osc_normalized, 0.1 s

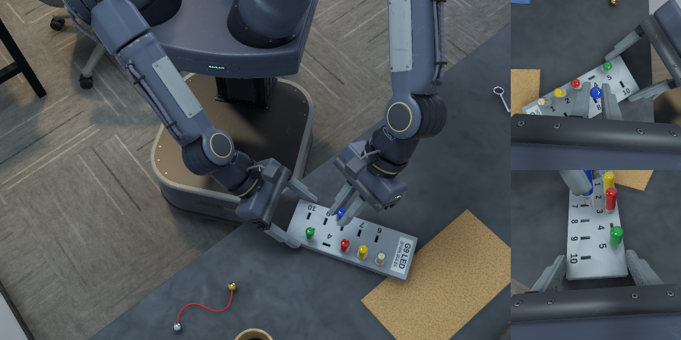R 501 321 20, 9 74 -66, 99 -12 0, 84. L 506 390 93, 40 -34 -85, -65 -76 -1, 15. Camera 915 392 974, -45 -16 -88, -25 97 -5

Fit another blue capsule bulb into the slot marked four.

[0.000, 0.000, 0.000, 0.000, 0.000, 0.000, -0.34, 0.020, -0.012, 0.001, 0.001, -0.002, -0.112, 0.85]
